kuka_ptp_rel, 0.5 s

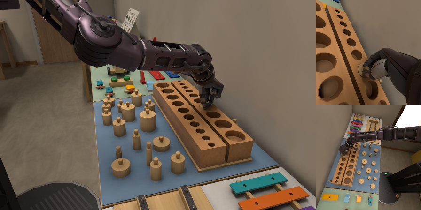R joints 15 46 -7 60 64 -44 -28, 486 -463 81, 1 -1 -100, 100 5 1, 4, tips 13 30 104, 20 48 106, 5 45 104, -9 36 47, -19 35 43. Torso joints 757. Base. Camera -116 -827 423, 64 62 -45, 70 -72 -1

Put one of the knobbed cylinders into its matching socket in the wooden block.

PTP_REL {A1 -1.67, A2 1.91, A3 0.72, A4 4.46, A5 -0.60, A6 -1.70, A7 3.35}
GRIP(22.7)
SET_thumb({thumb_x -1.8, thumb_y -18.5, thumb_z 2.7})
SET_index({index_x 1.8, index_y 17.5, index_z 1.5})
SET_middle({middle_x 0.0, middle_y 13.9, middle_z 0.9})
SET_little({little_x -0.3, little_y 0.0, little_z 1.1})
